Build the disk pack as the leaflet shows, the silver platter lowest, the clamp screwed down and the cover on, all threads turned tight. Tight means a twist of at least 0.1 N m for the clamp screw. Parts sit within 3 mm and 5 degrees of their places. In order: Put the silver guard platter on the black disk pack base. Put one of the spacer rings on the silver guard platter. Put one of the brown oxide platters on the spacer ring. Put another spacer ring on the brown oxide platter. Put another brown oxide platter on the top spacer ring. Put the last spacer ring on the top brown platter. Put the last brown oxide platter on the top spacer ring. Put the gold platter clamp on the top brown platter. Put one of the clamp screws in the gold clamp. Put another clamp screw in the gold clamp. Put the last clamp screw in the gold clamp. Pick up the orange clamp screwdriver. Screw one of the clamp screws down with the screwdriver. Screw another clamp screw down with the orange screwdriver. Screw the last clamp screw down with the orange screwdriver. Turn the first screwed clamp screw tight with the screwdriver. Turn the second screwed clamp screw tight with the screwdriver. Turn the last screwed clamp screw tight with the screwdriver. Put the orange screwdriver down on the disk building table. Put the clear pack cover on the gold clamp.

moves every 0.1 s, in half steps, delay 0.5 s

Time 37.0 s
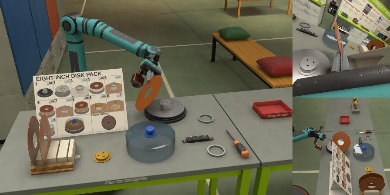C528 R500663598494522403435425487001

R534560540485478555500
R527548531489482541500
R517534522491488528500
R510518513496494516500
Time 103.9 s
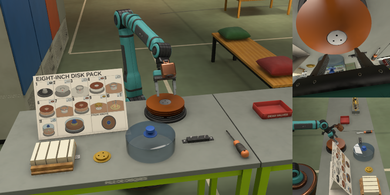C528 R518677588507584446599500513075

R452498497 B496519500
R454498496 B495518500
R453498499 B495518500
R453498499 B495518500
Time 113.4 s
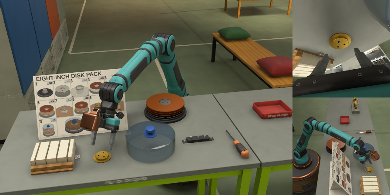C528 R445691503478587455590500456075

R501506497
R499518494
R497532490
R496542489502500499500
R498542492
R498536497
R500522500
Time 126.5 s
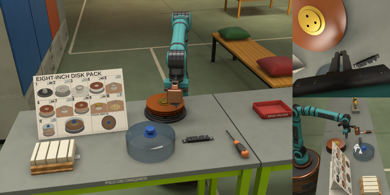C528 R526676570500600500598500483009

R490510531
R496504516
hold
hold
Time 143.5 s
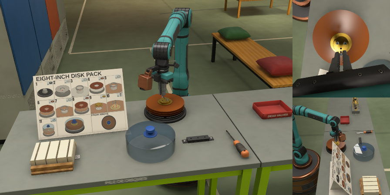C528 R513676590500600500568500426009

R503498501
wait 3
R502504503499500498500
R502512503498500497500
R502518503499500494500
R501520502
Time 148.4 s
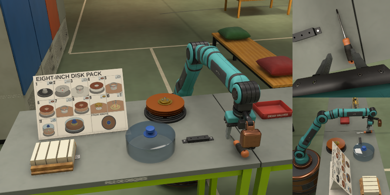C528 R590689504497598517599501513056

hold
hold
hold
R498508504
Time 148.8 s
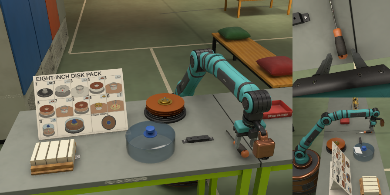C528 R593693501497599517599500517056

R497520506
R497536506
R498542508
R499542505
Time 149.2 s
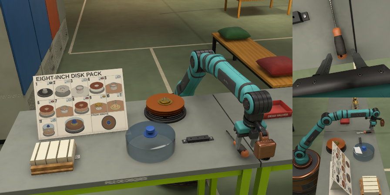C528 R594693500497598517598500517056

R500536504
R499522503
hold
hold
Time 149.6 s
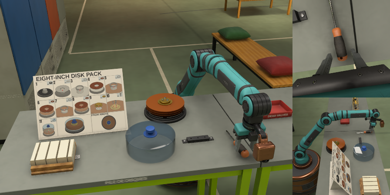C528 R593699501497598517598500517056

hold
R499496503500500500460
R499496503500500500460
R499496503500500500460
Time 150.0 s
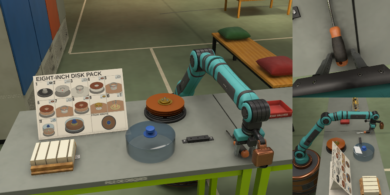C528 R594703501497598517598500517056

hold
hold
hold
hold
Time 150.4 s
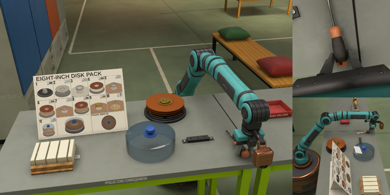C528 R594703501497598517599500517033

hold
R497496502
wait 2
R498482501
R499464503499500498500
R495438507498498497500
R488416516493496492500
R472400536487490485500
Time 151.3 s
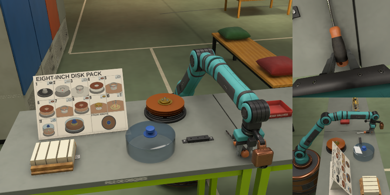C528 R593703501497598517599500517032

R457392557479482475500
R441392578472478467500
R430394588468476463500
R426402593465476463500
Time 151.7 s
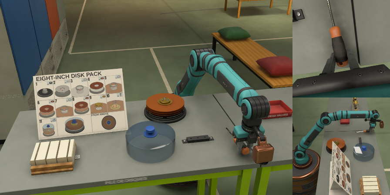C528 R593696502498599516598499518032

R423406595465476463500
R420412598464476465500
R420414601464476465500
R417418605462478466500
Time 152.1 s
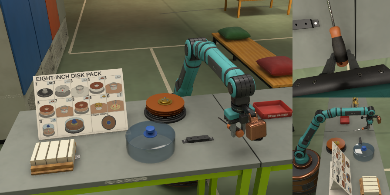C528 R585679512512599503595487530032

R415420606463478468500
R414424607462480469500
R414426607463480471500
R413430610463480471500
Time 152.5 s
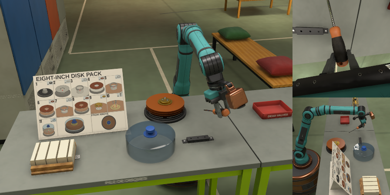C528 R573665527533593486586477546032

R411434611461482472500
R409438612458482471500
R409442614458484471500
R407448615456484472500
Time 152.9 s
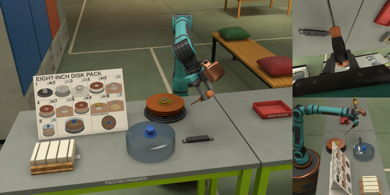C528 R559652544551581472575474561032

R407454615457484474500
R407464615457484474500
R410474613457486474500
R420488601461488476500
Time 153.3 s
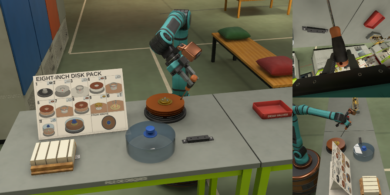C528 R545642562567563461564479574032

R434500586466490480500
R451508563476492486500
R467510544483494491500
R483506526492496493500
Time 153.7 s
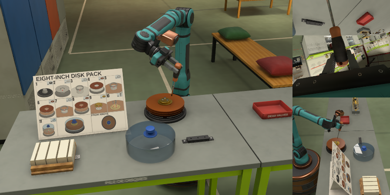C528 R529636581578541454555490583032

hold
hold
hold
hold
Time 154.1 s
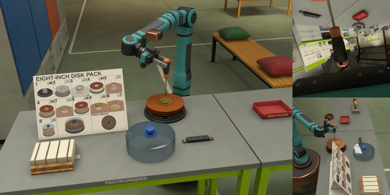C528 R520636593584525451551499586032

hold
R503498501498500501500
R504500500
hold
R504500502
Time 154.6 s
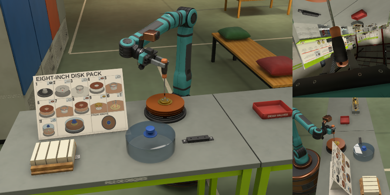C528 R519637594584523452550500587032

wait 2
R501506502
R501512502502498499500
R501516502
R501516502
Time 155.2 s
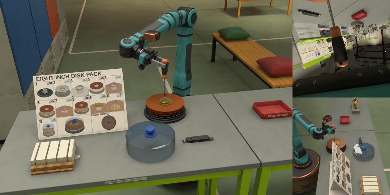C528 R519637594584523452550500587032

hold
hold
hold
R503506501505500509505
R503508501510500517500
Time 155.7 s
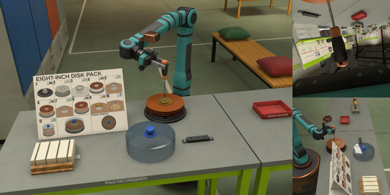C528 R519639594585523452549500587032

R501510502516500528500
R501510502521500536500
R498510501521500541500
R498510501523500544500
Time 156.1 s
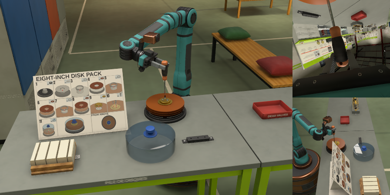C528 R519639594585522452549500587032

R497510502523500544500
R497510502523502544500
R497508502520502544500
R498506504520500544500
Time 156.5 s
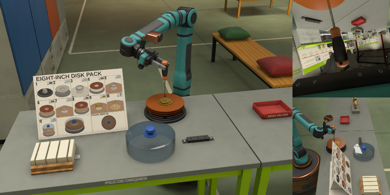C528 R519640594581538455549499587033

R498504504520500544500
R495504503523500544500
R497504502522500543500
R496502505524500542505
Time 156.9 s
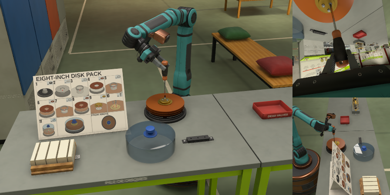C528 R519642594569561462549498587032

R496502505524500542500
R496502505525500543500
R497502506525500543500
R496500505523500544500
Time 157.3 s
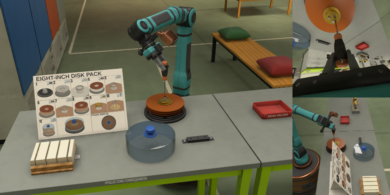C528 R518643595552580471549500587031

R496500505524500542500
R496500505524500542500
R496498505521500536500
R496498505517500530500
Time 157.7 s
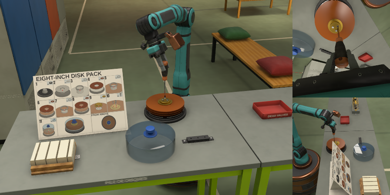C528 R518643595532593482549500587032

R498498504511500519500
hold
hold
hold
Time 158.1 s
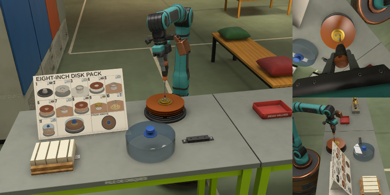C528 R517644595510599495549500587032

hold
R499494505500478500490
R499490505497454499500
R499488505498420497500
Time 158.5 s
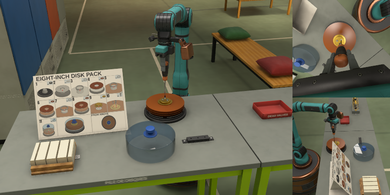C528 R517644595500600501549500587031

R499490503499400498500
R501502502500400500500
R500510500500418500500
R501512502500470500500
R501506502500526500500
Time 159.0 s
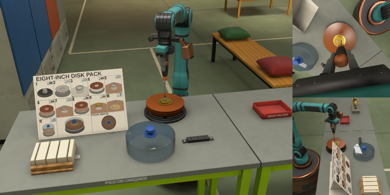C528 R516643596500600500536500593031

R501506502502582499500
R501506502500618500500
R501506502500638500500
R501506502500644500500
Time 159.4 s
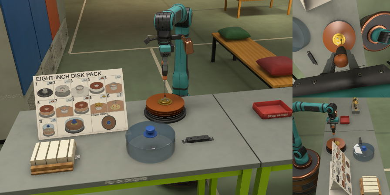C528 R516643596501600500485500599031

R501504502500646500500
R500504504499648498500
R502504503498648501500
R502504503498648501500
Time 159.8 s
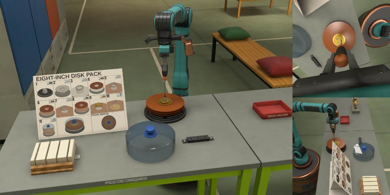C528 R516643596500600500526500596031

R501504502500648500500
R501504502500648500500
R501504502500648500500
R501504502500648500500
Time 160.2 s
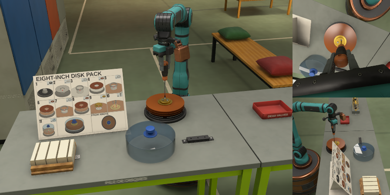C528 R516644596500600500588500547031

R501504502500648500500
R501504502500648500500
R503504501501648502500
R503504501501646502500
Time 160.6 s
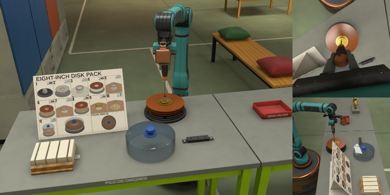C528 R516644596500600499591500458031

R500504500501646502500
R500504500500648500500
R498504501500648500500
R500504500501648502500
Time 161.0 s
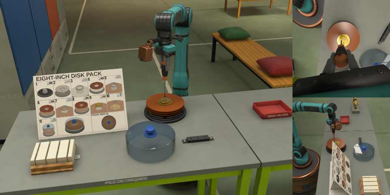C528 R517644596500600500540500408031

R501504502501648502500
R501504502501644502500
R499504503500628500500
R499504503500604500500
